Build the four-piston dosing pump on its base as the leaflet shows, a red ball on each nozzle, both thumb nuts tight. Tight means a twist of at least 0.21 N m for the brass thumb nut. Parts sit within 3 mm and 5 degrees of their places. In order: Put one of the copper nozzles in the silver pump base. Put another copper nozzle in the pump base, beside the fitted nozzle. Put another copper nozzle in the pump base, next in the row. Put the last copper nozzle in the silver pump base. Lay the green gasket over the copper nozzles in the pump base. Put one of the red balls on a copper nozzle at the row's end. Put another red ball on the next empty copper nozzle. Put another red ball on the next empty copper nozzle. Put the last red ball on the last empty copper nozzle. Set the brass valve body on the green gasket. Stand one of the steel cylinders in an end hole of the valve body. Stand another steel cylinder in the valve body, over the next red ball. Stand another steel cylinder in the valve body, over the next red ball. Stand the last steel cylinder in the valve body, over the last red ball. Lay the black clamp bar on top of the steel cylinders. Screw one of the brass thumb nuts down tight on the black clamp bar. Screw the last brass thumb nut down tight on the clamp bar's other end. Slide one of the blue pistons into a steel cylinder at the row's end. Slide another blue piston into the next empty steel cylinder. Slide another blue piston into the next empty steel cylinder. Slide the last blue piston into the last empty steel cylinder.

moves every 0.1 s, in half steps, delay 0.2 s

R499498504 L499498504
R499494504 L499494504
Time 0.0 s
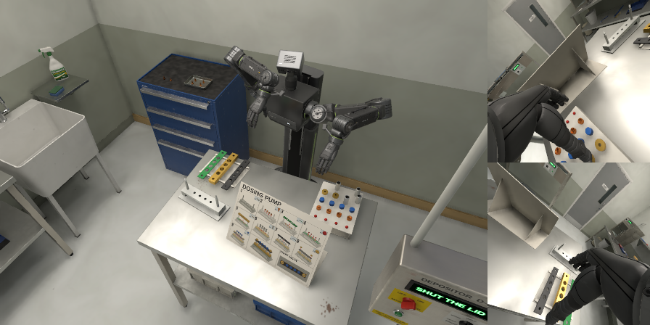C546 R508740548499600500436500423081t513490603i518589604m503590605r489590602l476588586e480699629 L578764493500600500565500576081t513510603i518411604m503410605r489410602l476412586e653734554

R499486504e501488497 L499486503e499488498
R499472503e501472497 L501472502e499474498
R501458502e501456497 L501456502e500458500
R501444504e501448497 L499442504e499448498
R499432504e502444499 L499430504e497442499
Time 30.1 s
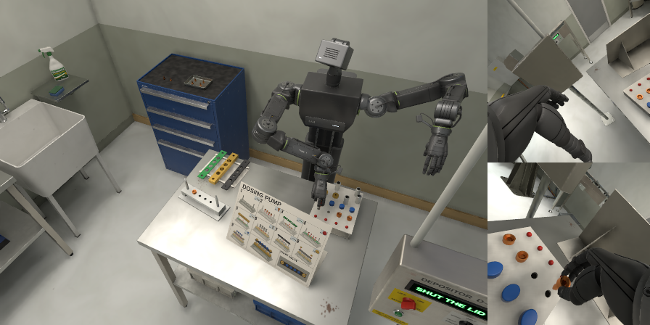C546 R571796467500600500478500402015t512525604i520553605m505553605r492534550l482533545e511724513 L661724453500600500535500594081t513510603i518411604m503410605r489410602l476412586e711695536

R368498553
R368500553
R366502551
R365502550
R366500547
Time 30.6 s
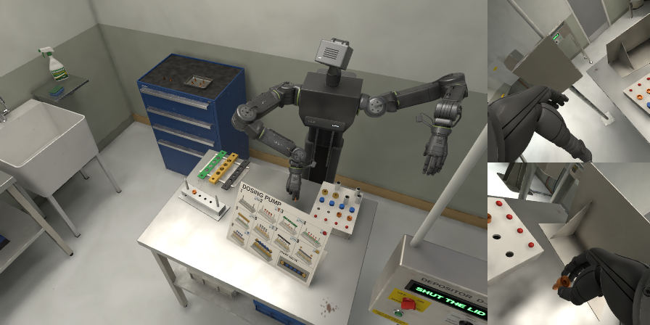C546 R544795477501600500478500402015t512525604i520553605m505553605r492534548l482534544e489718528 L661724453500600500535500594081t513510603i518411604m503410605r489410602l476412586e711695536

R366500544e426512626
R366500541e437524631
R364500535
R362500532e461526626
R361500528e473516612
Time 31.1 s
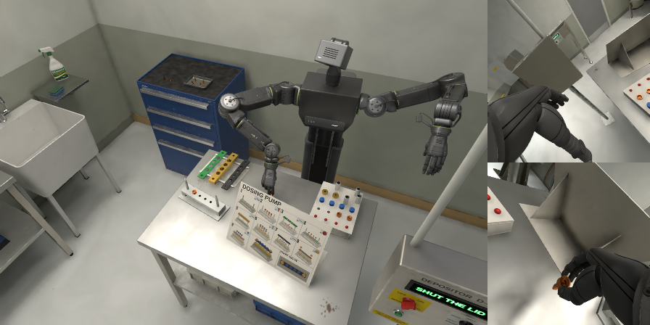C546 R516796485501600500478500402015t512525604i520553605m505553605r492534548l482534544e472720553 L661724453500600500535500594081t513510603i518411604m503410605r489410602l476412586e711695536

R363500526
R362498522
R363498519e494514569
R362498515
R359498512
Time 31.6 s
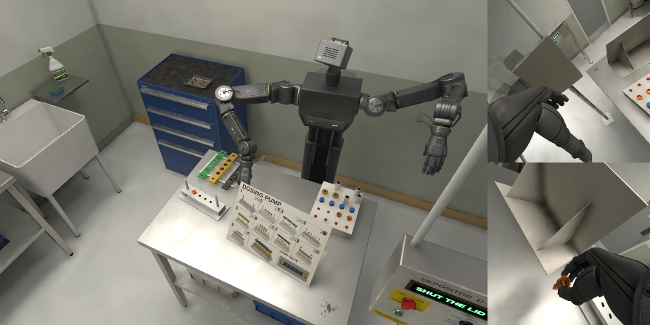C546 R488796490500600501478501402015t512525604i520553605m505553605r492534548l482534544e466723576 L661724454500600500535500594081t513510603i518411604m503410605r489410602l476412586e711695536

R360498509
R360498509
R360498509
R362496508498500501500
R369498507
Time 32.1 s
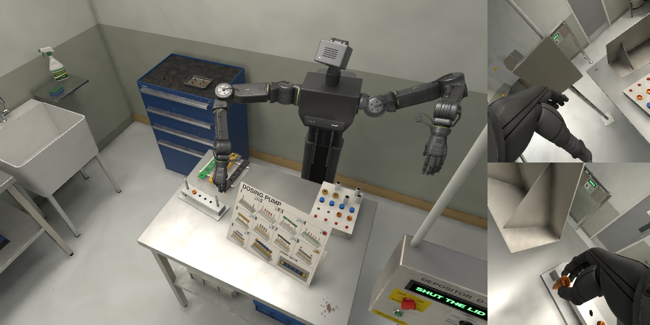C546 R459796492501600501478501402015t512525604i520553605m505553605r492534548l482534544e466725584 L661724453500600500535500594081t513510603i518411604m503410605r489410602l476412586e711695536

R379502507e501506467
R402512508e502508466
R426520507t500512496i498491497r500501499l500501499
R452524506
R472520506
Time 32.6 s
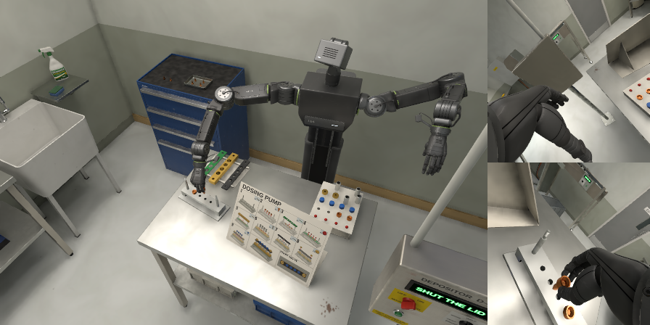C546 R434797493501600501478501402015t512525604i520553605m505553605r492534548l482534544e466726579 L661724454500600500535500594081t513510603i518411604m503410605r489410602l476412586e711695536

R488514504
hold
hold
hold
R501498502
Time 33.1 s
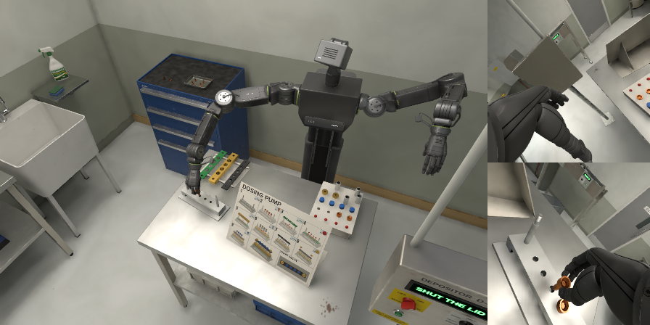C546 R428801494501600501478501402015t511525604i520552605m505553605r492535547l482535543e466729576 L661724454500600500535500594081t513510603i518411604m503410605r489410602l476412586e711695536

Rt503513496i499492497r499501500l500501500
hold
hold
R503496500
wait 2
R504498502
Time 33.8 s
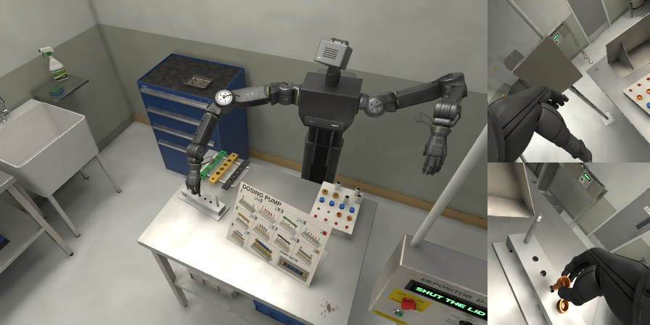C546 R428801494500600501478501402015t512525604i520552605m505553605r491536547l481536543e466729576 L661724454500600500535500594081t513510603i518411604m503410605r489410602l476412586e711695536

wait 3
R501498502
hold
hold
R502500503497500502500
R504502505496500505500
R502504506
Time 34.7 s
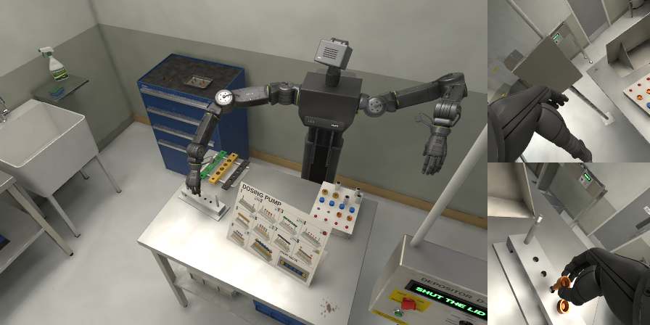C546 R429801494500600501478501402015t512525604i520552605m505553605r491536547l481536543e466729576 L661724454500600500535500594081t513510603i518411604m503410605r489410602l476412586e711695536

R502506503
R502512503
R501516502
R501524502
R501530502
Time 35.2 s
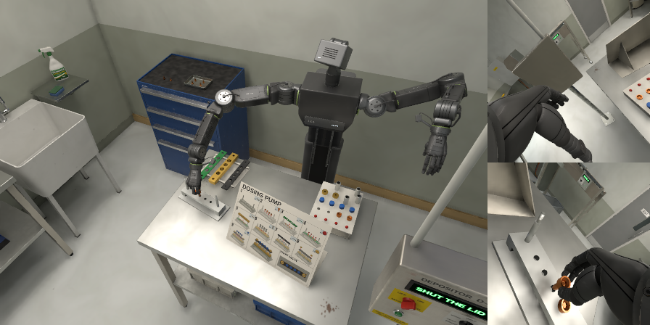C546 R429802494498600499478499402015t512525604i520552605m505553605r491536547l481536543e466729577 L661724454500600500535500594081t513510603i518411604m503410605r489410602l476412586e711695536

R501532502
R501526502t501510497i499494498m500496498
Rt500503499i499498499m500499499
Rt500499500i500501500m500501500
R501500502t500499500i500501500m500502500
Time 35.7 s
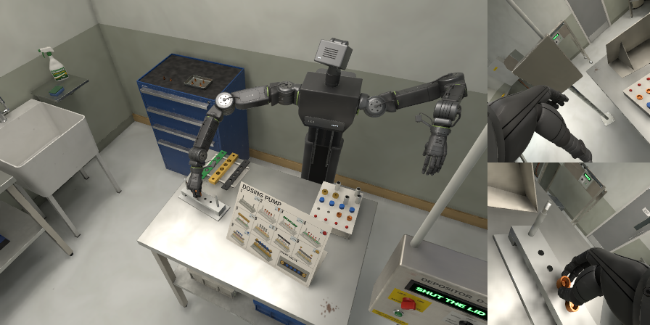C546 R429808494498600499478499402015t512525604i520552605m505553605r491536547l481536543e466732575 L661724454500600500535500594081t513510603i518411604m503410605r489410602l476412586e711695536

Rt500499500i500502500m500502500
Rt500498500i500502500m500503500
Rt500494500i500506500m500506500r500499501l500499501
Rt501494500i500506500m500506500l501498504
Rt501496500r500498505l500499503
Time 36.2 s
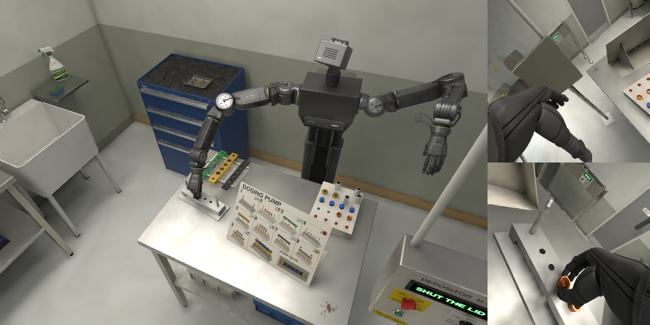C546 R429809494498600499478499402020t512522604i520555605m505555605r491536547l481536543e467732575 L661724454500600500535500594081t513510603i518411604m503410605r489410602l476412586e711695536

Ri500503500r500499504l501499504
Rl500500503
Rr500500502
hold
Rr500500502l500500501
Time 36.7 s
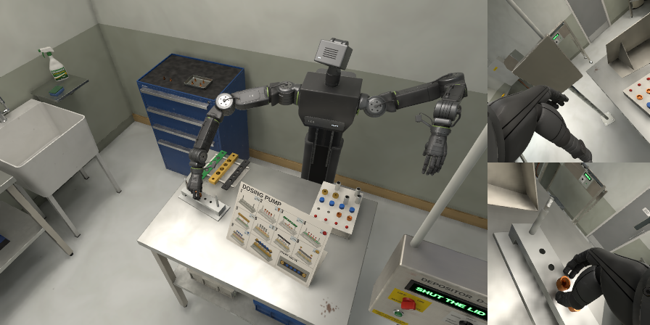C546 R429809494498600499478499402031t512517604i520562605m505561605r491534552l482534548e467732575 L661724454500600500535500594081t513510603i518411604m503410605r489410602l476412586e711695536

hold
Rr500500502
Rl501500501
R501494502
R501486502r500500501
R508474501l500499500
R520464503
R544464505l500499500
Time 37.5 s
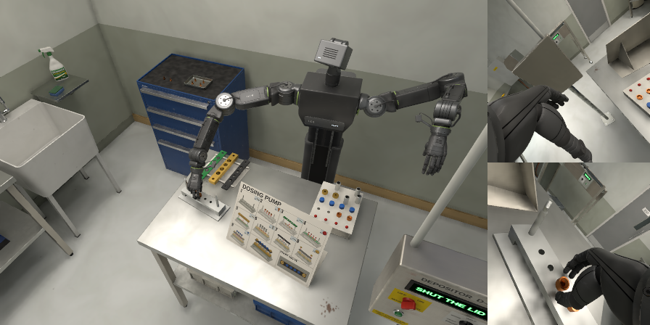C546 R429808494498600499478499402032t512517604i520562605m505561605r491534555l482534550e466732575 L661724453500600500535500594081t513510603i518411604m503410605r489410602l476412586e711695536

R579476509502498499500
R609486509
R632492510
R644494510500496500500
R650494511
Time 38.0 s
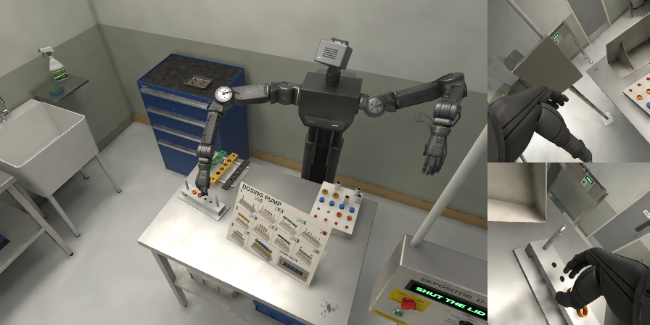C546 R442803495498600500479499402032t512517604i520562605m505561605r491534555l482533550e466727581 L661724454500600500535500594081t513510603i518411604m503410605r489410602l476412586e711695536

R650494511499496498500
R650494511
R649496510500496497500
R649494507
R650494504500496497500
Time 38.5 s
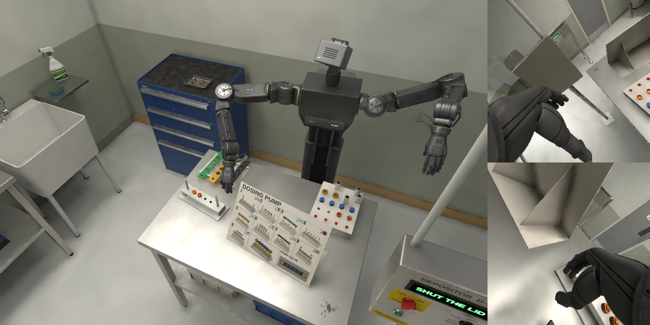C546 R472802497498600499481499402032t512517604i520562605m505561605r491534555l482533550e466727588 L661724454500600500535500594081t513510603i518411604m503410605r489410602l476412586e711695536

R649496500e501506440
R646496492499496498500e504502418
R645496485500496500500e510508398
R645494478e518512383
R645494470502496499500e528518373
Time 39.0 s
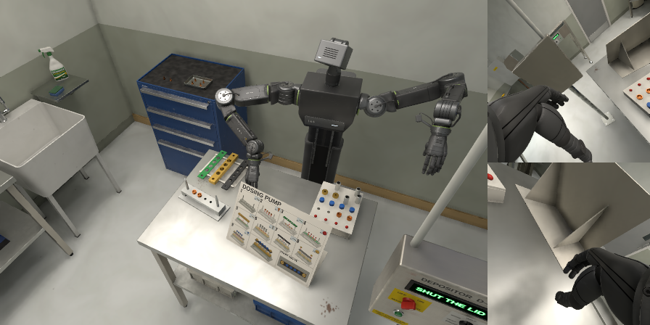C546 R500801497499600499483499402032t512517604i520562605m505561605r491534555l482533550e466729579 L661724454500600500535500594081t513510603i518411604m503410605r489410602l476412586e711695536

R642494463e541514363
R640496457499496498500e556508357
R638494451499496498500e570502356
R634494446
R632494440500496500500
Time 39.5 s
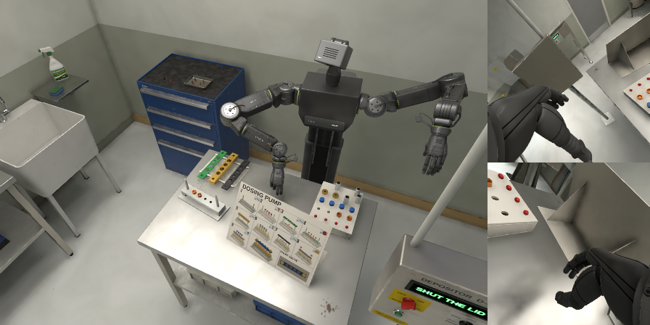C546 R529800490499600500485500401032t512517604i520562605m505561605r491534555l482533550e472731552 L661724453500600500535500594081t513510603i518411604m503410605r489410602l476412586e711695536

R631494436
R630494434499496498500
R629494432499496498500
R628494431499496498500
R628494431499496498500e618514431
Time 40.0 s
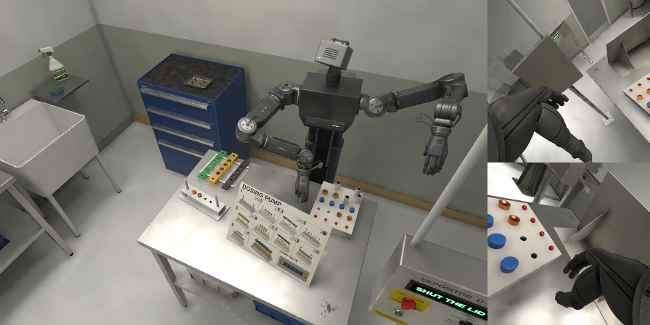C546 R559799475499600500487500401032t512517604i520562605m505561605r491534555l482533550e491734526 L661724453500600500535500594081t513510603i518411604m503410605r489410602l476412586e711695536

R625494433e621514441
R620496437e620510451
R602504447499498498500e604514466
R582514460e586524479
R555522474497496500500e558532492
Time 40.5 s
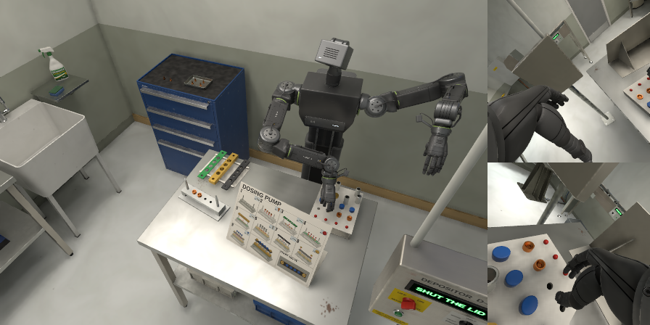C546 R583799462499600501489501401032t512517604i520562605m505561605r491534555l482533550e516737512 L661724453500600500535500594081t513510603i518411604m503410605r489410602l476412586e711695536

R534524485e537538500
R517518493e518530504
R506512498499500498500
hold
hold
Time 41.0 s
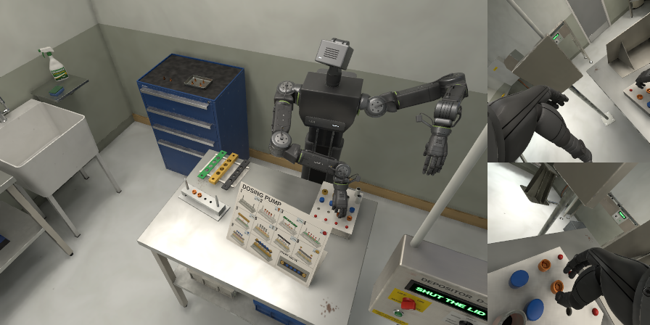C546 R595803456499600500491500400032t512517604i520562605m505561605r491534555l482533550e529743509 L661724453500600500535500594081t513510603i518411604m503410605r489410602l476412586e711695536

hold
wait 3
R495498504
hold
hold
hold
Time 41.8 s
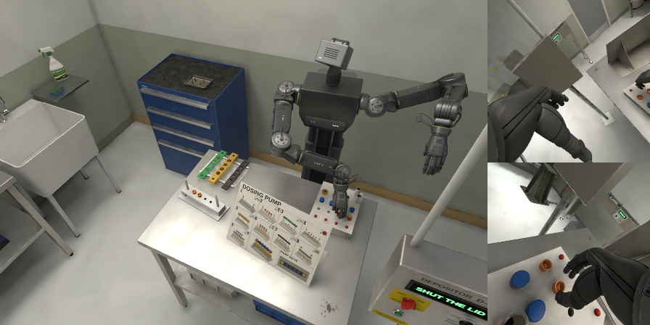C546 R595804456500600500491500400032t512517604i520562605m505561605r491534555l482533550e529744510 L661724453500600500535500594081t513510603i518411604m503410605r489410602l476412586e711695536

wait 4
R498508504
R498518504t500502500i500498500m500498500e500524507
R498522504t500508500i500493500m500493500e500532510
R498522504499500498500t500501500i500498500m500500501e500532510
R498516504t500506499i500498500m500498500r500500499e502530509
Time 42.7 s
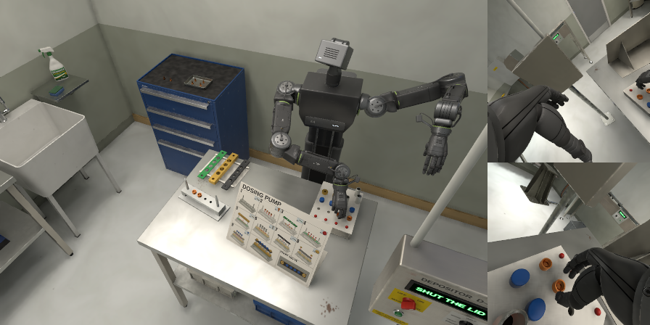C546 R595805456500600500491500400031t513517604i520561605m505561605r491534555l482533550e528745510 L661724453500600500535500594081t513510603i518411604m503410605r489410602l476412586e711695536

R498512504t500502500i500497500m500497500r501500500e502526509
Re502518506
Rt500502501i500496500m500496500r500500501
Rt500503500i500496500m500496500
R500498503t500499500i500499500m500499500
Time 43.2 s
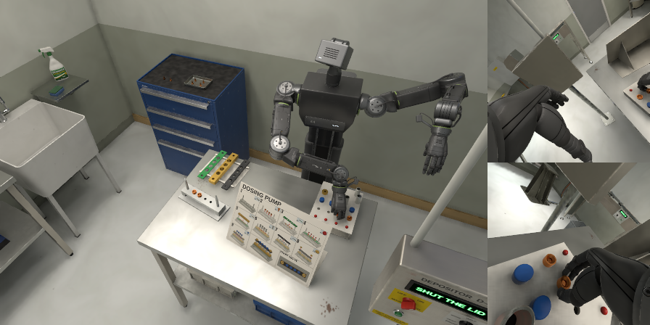C546 R595808456500600500491500400020t513523604i520556605m505555605r492534555l482533550e528751512 L661724453500600500535500594081t513510603i518411604m503410605r489410602l476412586e711695536

R500492503t500505498i499498499m500498499r500500499
R500482503t501511497i499496499m500496498r500500497l501501498
R500462503t501515495i499494498m500495497
R495444504t501513496e492460489
R479434508t501513497i499493498m500493498r500500498l500500498e475434486
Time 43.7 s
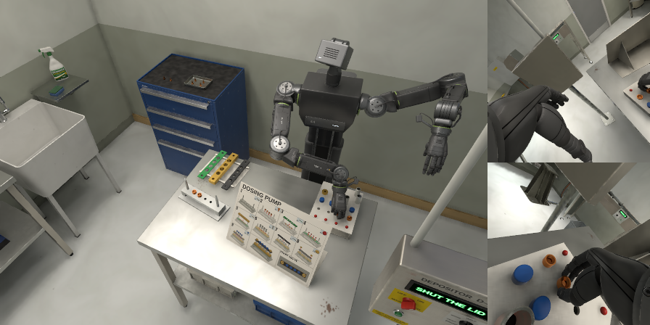C546 R595807456500600500491500400017t513524604i520554605m505553605r492534555l482533549e528751512 L661724453500600500535500594081t513510603i518411604m503410605r489410602l476412586e711695536

R457436516t501512497r500500498e457416489
R424452531r500500498l500500498e426420505
R394470541r500500498l500500498e401440524
R377482549e388464540
R369488552r500500498l500501498e383474554
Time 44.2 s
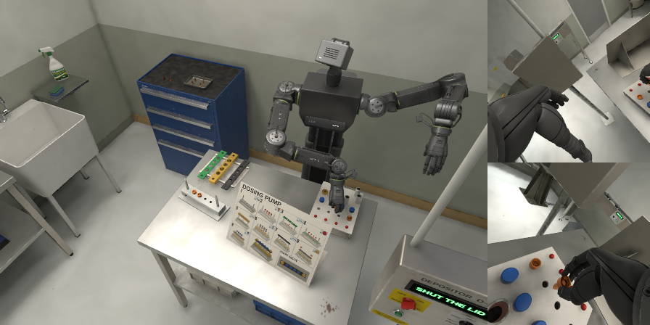C546 R591797458500600499491499400015t513526604i520553605m505553605r492534552l482533546e521739510 L661724453500600500535500594081t513510603i518411604m503410605r489410602l476412586e711695536

R369490552e386480564
R370492553e390480573
R372492552r500501498l500501499e393484584
R371492550e400480591
R368492547
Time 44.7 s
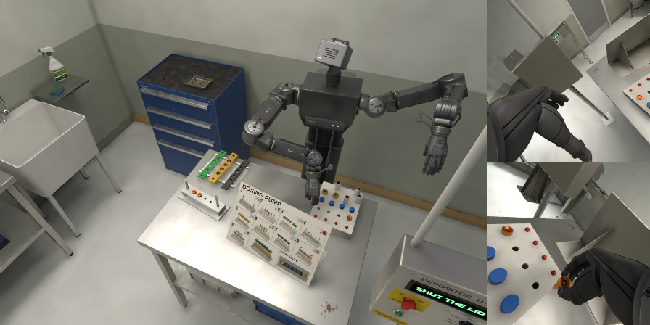C546 R564794468501600499491499400015t513526604i520553605m505553605r492534549l482534544e497733521 L661724453500600500535500594081t513510603i518411604m503410605r489410602l476412586e711695536

R367492546
R366492541
R367492538r500501499e431482615
R367492536e443482614
R368492533e453482612
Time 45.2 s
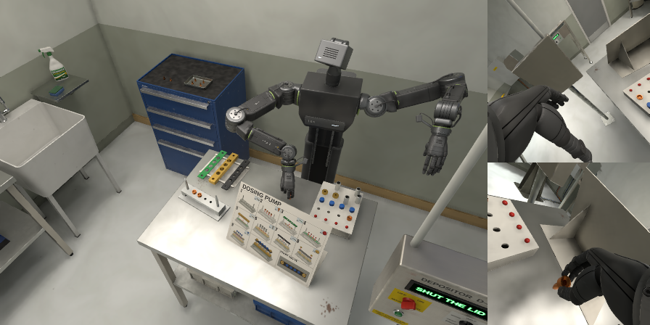C546 R537792477500600499491499400015t513526604i520553605m505553605r492535547l482535543e478730542 L661724453500600500535500594081t513510603i518411604m503410605r489410602l476412586e711695536

R367490528e462484607
R365492525e471486599
R364490521
R364490518
R365490515
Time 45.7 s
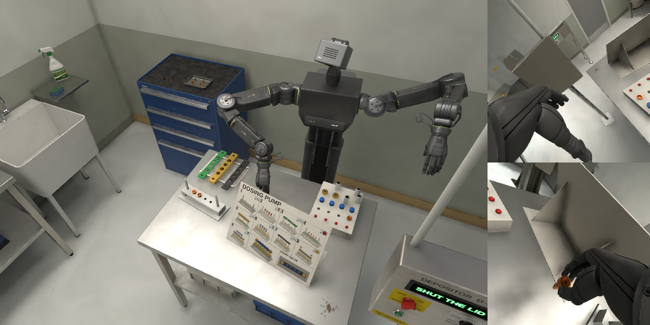C546 R509791483500600500491500400015t513526604i520553605m505553605r492535547l482535543e468726565 L661724453500600500535500594081t513510603i518411604m503410605r489410602l476412586e711695536

R364492511
R364490508
R364490508
R363490509
R363492509e498496507
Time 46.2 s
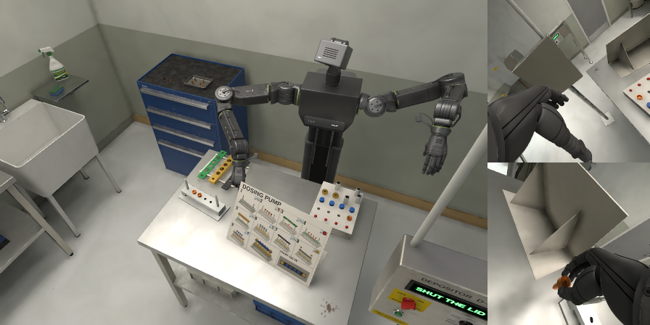C546 R481789485500600500491500400015t513526604i520553605m505553605r492535547l482535543e466725579 L661724454500600500535500594081t513510603i518411604m503410605r489410602l476412586e711695536

R364496508e499500496
R369506507e500502483
R383524509e501512474
R401540511e502518469
R424552511
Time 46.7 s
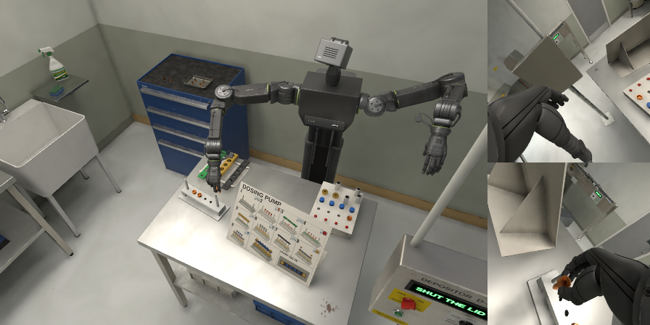C546 R453789486501600500491501400015t513526604i520553605m505553605r492535547l482535543e466725580 L661724454500600500535500594081t513510603i518411604m503410605r489410602l476412586e711695536

R444554512
R464546509
R479534505
R491518504
hold
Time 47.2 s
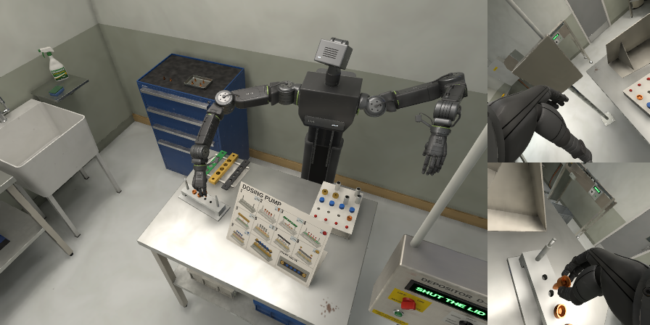C546 R437798488500600500491500400015t513526604i520553605m505553605r492535547l482535543e466730575 L661724453500600500535500594081t513510603i518411604m503410605r489410602l476412586e711695536

hold
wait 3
R503498500
R506498501
hold
hold
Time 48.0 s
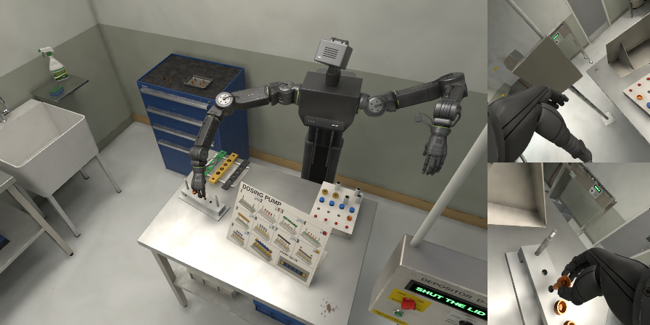C546 R435801488500600500491500400015t513526604i520553605m505553605r492535547l482535543e467731574 L661724454500600500535500594081t513510603i518411604m503410605r489410602l476412586e711695536

hold
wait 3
R501500504497500500500
R502502506497500502500
R503506508497500502500
R502510506
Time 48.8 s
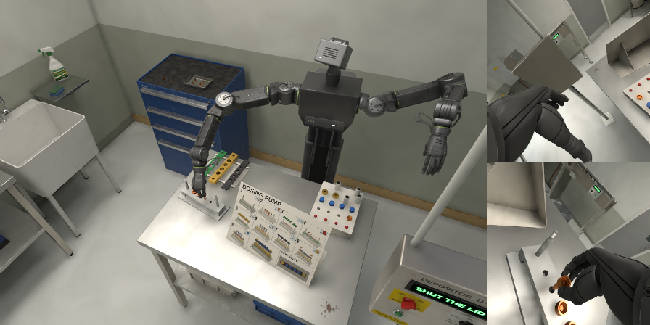C546 R436801488500600500491500400015t513526604i520553605m505553605r492535547l482535543e466731574 L661724453500600500535500594081t513510603i518411604m503410605r489410602l476412586e711695536

R501514504
R501518502
R501524502
R501530502
R501530502
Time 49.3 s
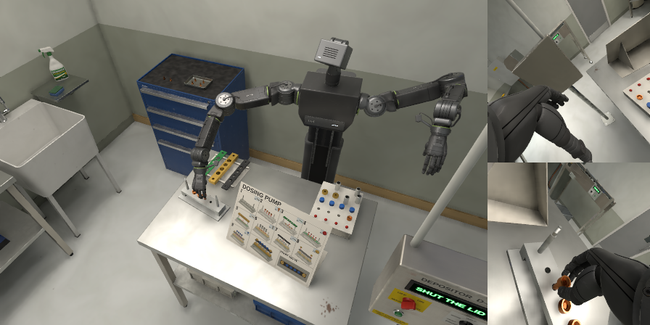C546 R436803489499600499491499400015t513526604i520553605m505553605r492535547l482535543e467732575 L661724454500600500535500594081t513510603i518411604m503410605r489410602l476412586e711695536

R501524502t501510497i499495498m500495497
R502516503t500503499i500498499m500498499
Rt500499500i500501500m500501500
Rt500499500i500502500m500501500
Rt500499500i500502500m500502500
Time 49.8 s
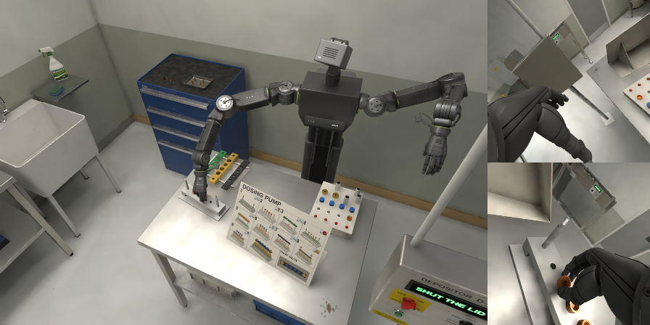C546 R436809489499600499491499400016t512525604i520554605m505553605r492535547l482535543e467735573 L661724453500600500535500594081t513510603i518411604m503410605r489410602l476412586e711695536

Rt500498500i500503500m500503500
Rt500494500i500505500m500507500r500500501l500499501
Ri500505500r500498503l500500502
Rr500499505l500499503
Rr500499503l501498503
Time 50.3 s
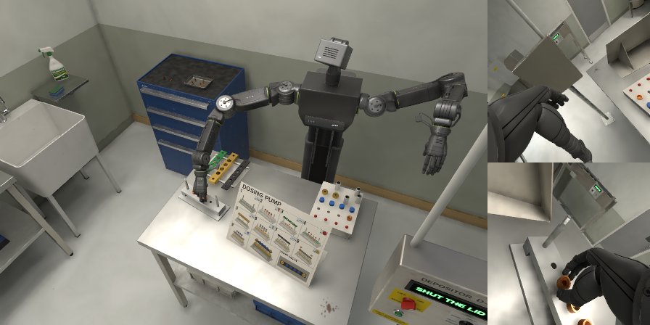C546 R436809489499600499491499400023t512522604i520557605m505557605r492535547l482535543e467735573 L661724454500600500535500594081t513510603i518411604m503410605r489410602l476412586e711695536

Rr500500502l501498504
Ri500501500r500501503
Rr500500503l500500503
hold
Rr500500502
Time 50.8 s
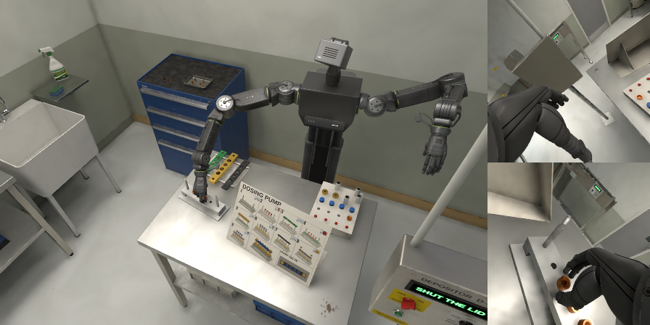C546 R436809489499600499491499400031t512518604i520561605m505562605r492534553l482533548e467735573 L661724454500600500535500594081t513510603i518411604m503410605r489410602l476412586e711695536

hold
Rr500500501
R501494502
R501488502
R501472502
R501454502
R507432502
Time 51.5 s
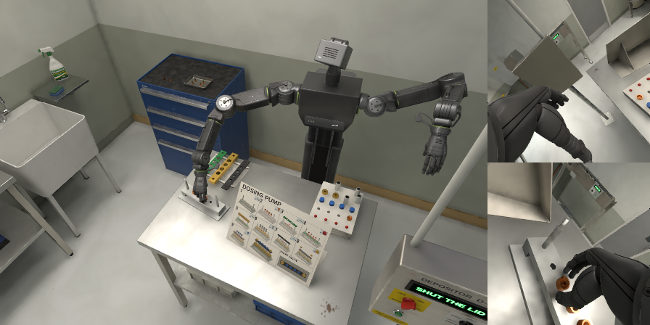C546 R436809489499600499491499400031t512517604i520562605m505562605r492534555l482533550e467735573 L661724453500600500535500594081t513510603i518411604m503410605r489410602l476412586e711695536

R515416504e494462529
R535416504500498500500e495460534
R562428507500496500500
R593452508
R619476509502494499500
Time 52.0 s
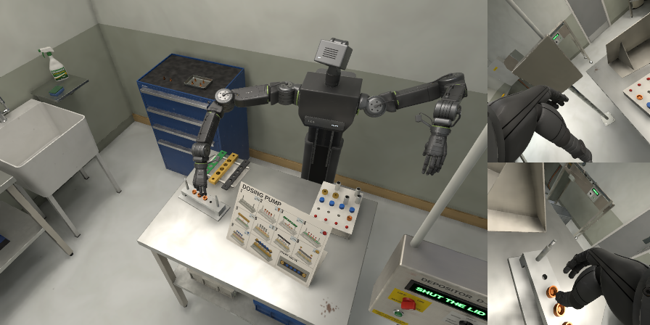C546 R439794489498600498491498400032t512517604i520562605m505562605r492534555l482533550e466729578 L661724454500600500535500594081t513510603i518411604m503410605r489410602l476412586e711695536

R633494509500494497500
R637502511500494497500
R637506511499494498500
R636506512499494498500
R636506509502494499500
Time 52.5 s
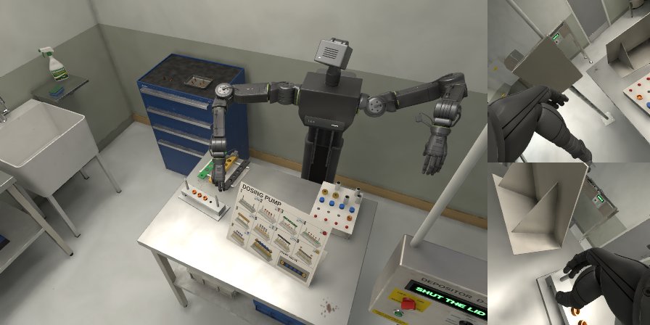C546 R461790491498600499494499400032t512517604i520562605m505562605r492534555l482533550e466726586 L661724454500600500535500594081t513510603i518411604m503410605r489410602l476412586e711695536

R634506510502494499500e497498480
R635506508502494499500e499496466
R632506504499494498500
R633506502499494498500
R632508497500494497500
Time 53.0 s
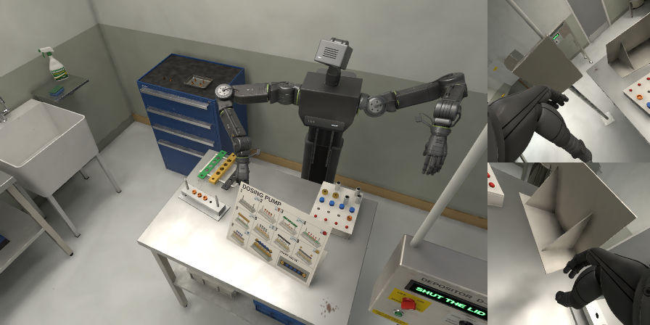C546 R491792492498600499498499400032t512517604i520562605m505562605r492534555l482533550e466726584 L661724454500600500535500594081t513510603i518411604m503410605r489410602l476412586e711695535

R633508492502494499500
R631508486502494499500
R631506478500494500500e526512387
R628506475499494498500e535510382
R626506469499494498500
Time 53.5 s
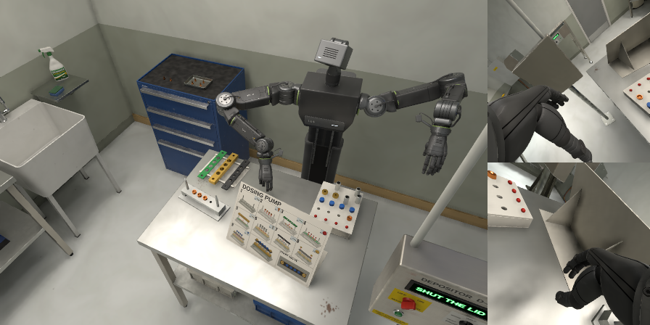C546 R518794490499600500503500400032t512517604i520562605m505562605r492534555l482533550e467728569 L661724453500600500535500594081t513510603i518411604m503410605r489410602l476412586e711695536

R626506465499494498500
R625506457500494500500
R622504453500494500500
R621506448499494498500e585516390
R618504445499494498500
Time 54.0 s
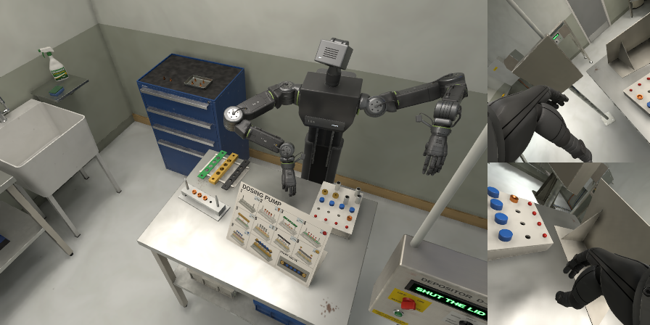C546 R544795483499600500507500400032t512517604i520562605m505562605r492534555l482533550e477732544 L661724453500600500535500594081t513510603i518411604m503410605r489410602l476412586e711695536

R618504441499494498500
R615504440499494498500
R615506440497494500500e606514425
R615504440497494500500e607512433
R615504440e611508441
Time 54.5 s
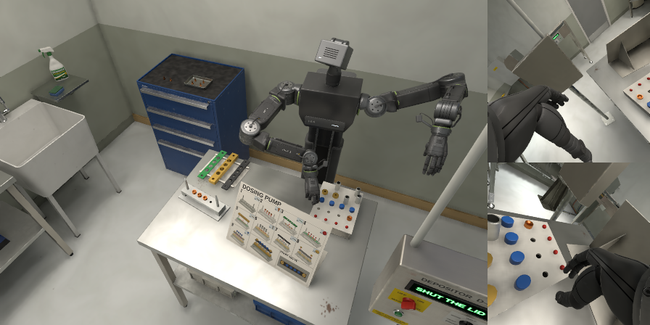C546 R566796472499600500510500401032t512517604i520562605m505562605r492534555l482533550e495735523 L661724453500600500535500594081t513510603i518411604m503410605r489410602l476412586e711695536

R614504439499494498500
R612506440499494498500
R605508443499494498500e609530472
R590512454e598546485
R571522465497496500500e580558498
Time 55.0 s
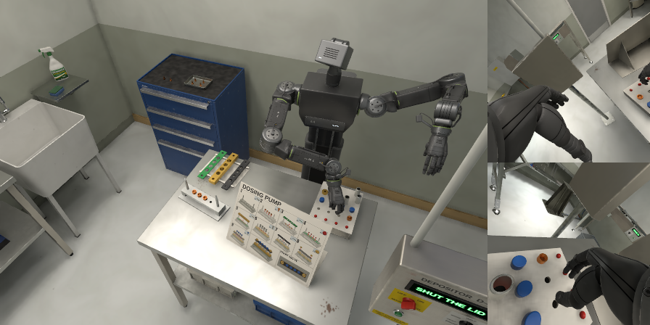C546 R593798457499600501515501401032t512517604i520562605m505562605r492534555l482533550e518738511 L661724453500600500535500594081t513510603i518411604m503410605r489410602l476412586e711695536

R549526479e556554506
R529526489497498500500e539548509
R514520495
hold
hold
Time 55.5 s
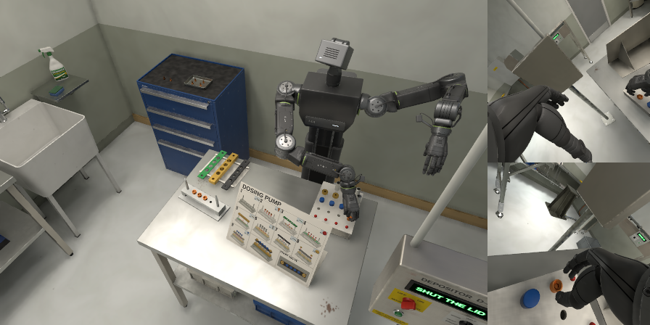C546 R606802451500600500517500401032t512517604i520562605m505562605r492534555l482533550e534747509 L661724453500600500535500594081t513510603i518411604m503410605r489410602l476412586e711695536

hold
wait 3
R495498504
hold
hold
hold
